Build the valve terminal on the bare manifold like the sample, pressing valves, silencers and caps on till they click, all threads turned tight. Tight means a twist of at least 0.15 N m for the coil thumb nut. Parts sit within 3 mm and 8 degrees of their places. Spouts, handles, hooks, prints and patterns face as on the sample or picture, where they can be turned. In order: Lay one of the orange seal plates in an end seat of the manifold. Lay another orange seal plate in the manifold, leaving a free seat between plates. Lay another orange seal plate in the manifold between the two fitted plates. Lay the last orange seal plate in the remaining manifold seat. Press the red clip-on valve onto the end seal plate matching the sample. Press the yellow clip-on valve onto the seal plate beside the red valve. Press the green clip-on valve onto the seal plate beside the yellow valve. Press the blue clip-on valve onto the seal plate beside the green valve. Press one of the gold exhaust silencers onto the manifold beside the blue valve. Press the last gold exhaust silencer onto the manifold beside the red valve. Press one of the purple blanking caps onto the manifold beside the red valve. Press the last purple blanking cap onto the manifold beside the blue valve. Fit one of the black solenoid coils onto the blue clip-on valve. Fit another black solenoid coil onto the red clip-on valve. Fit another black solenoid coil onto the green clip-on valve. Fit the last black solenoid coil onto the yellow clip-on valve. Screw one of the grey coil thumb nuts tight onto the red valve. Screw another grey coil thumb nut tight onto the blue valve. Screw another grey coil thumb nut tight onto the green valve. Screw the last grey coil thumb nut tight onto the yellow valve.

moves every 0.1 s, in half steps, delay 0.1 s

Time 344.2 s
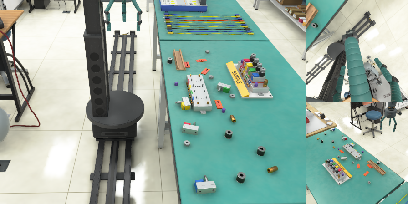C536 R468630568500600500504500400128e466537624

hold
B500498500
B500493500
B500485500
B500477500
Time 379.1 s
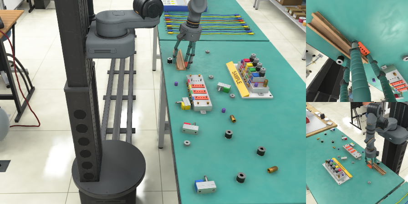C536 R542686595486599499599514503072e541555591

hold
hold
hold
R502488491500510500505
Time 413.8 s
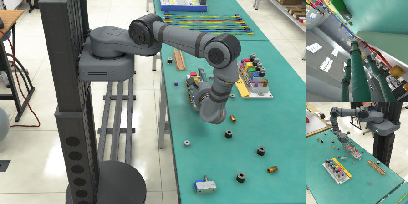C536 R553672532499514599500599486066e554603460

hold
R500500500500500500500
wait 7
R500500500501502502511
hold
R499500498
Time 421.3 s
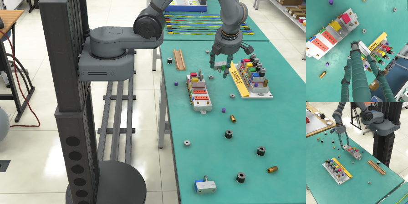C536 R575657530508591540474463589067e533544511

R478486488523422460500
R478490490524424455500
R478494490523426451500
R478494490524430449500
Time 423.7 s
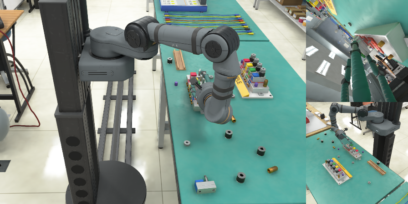C536 R553669520497521598499598479067e549595453

R500500500500500500490
R500502500501498498500
R501504498503498497500
R501506498
R500510500
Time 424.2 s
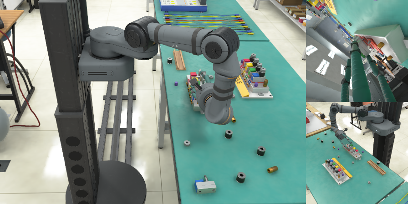C536 R553669520496520598501598480066e550596453

R500512500
R500510500
R500510500
R500512500
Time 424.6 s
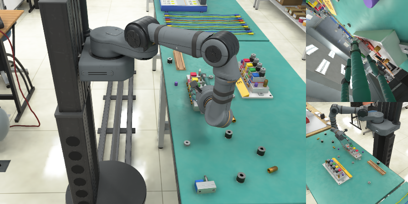C536 R553671519496520598501598481066e550598453

R500514500
R500518500
R500522500
R500528500
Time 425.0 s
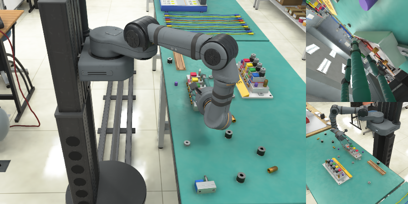C536 R553672519497517598500599483066e550601452

R501528502
R504502501500500500500
hold
hold
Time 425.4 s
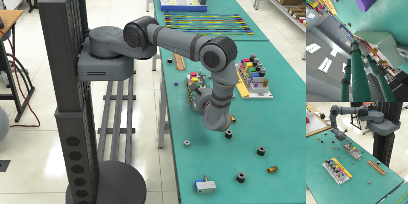C536 R553672519497516599500599484066e550602452

hold
hold
hold
hold
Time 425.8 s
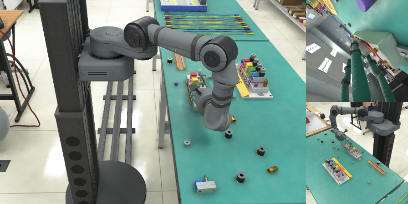C536 R553672519497516599500599484066e550602452

R502500501496502501500
R501498502492502500500
R500498500
hold
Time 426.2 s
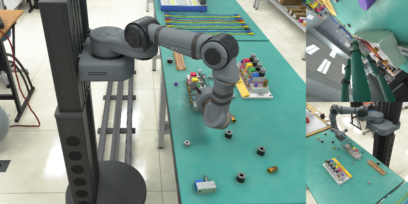C536 R553672520498519598500598481066e550600452

hold
R500500500500500500500
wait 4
R500500500500502500511
R500500500501504502500
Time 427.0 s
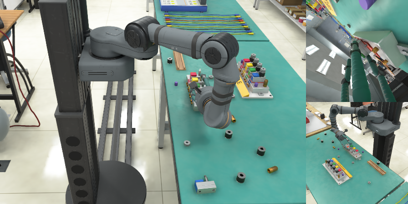C536 R553672520498519598500598481066e550599452

R499500498
hold
R500500500
hold
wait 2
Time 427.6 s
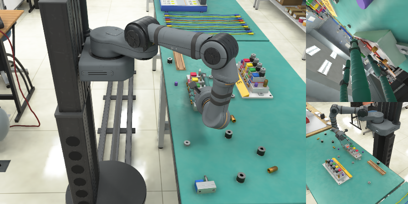C536 R553672519499519598499598481077e549599452

R498482494498500499500
R497466482493500498500
R495470456483500499500
R491484430472498498500
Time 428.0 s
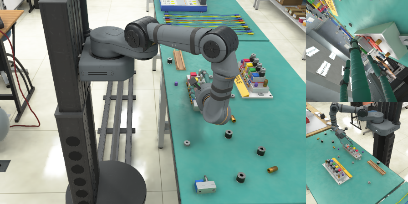C536 R553668517499523597500597477077e548594451

R489496407465498496500
R488502399461500497500
R488506397461498497500
R488510397460498498500
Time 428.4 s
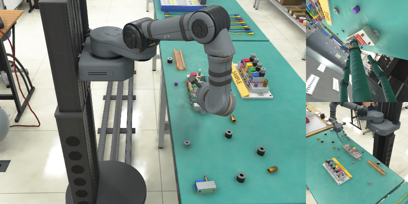C536 R551667497500548588502588452077e538577447

R490512397459498496500
R489512395459498496500
R489514395460496498500
R489514395460496498500
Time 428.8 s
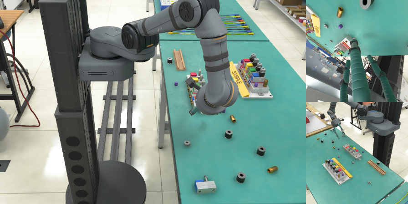C536 R548669474501572570505569428077e529566446

R489514395460498498500
R489514395458498498500
R489514395458496498500
R489514395458496498500
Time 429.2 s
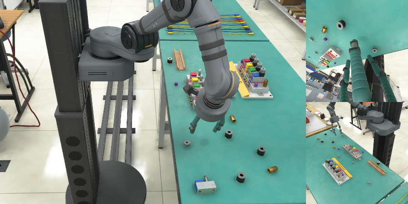C536 R545672451501589545508545411077e523560447

R489514393458496500500
R489514395460496499500
R490514398460498499500
R490514403460498499500
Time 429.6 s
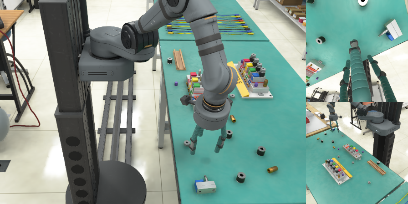C536 R543675428501599517510517402077e520558448

R491514415465496500500
R493514427471496500500
R497516440475498499500
R496516453479498500500
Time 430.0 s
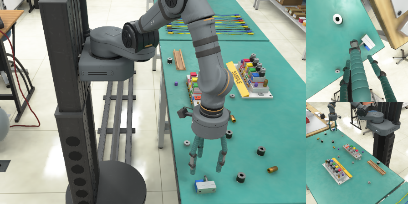C536 R541678410502600493512493401077e520558447

R498518471488498502500
R498518488494500500500
R501512496
hold
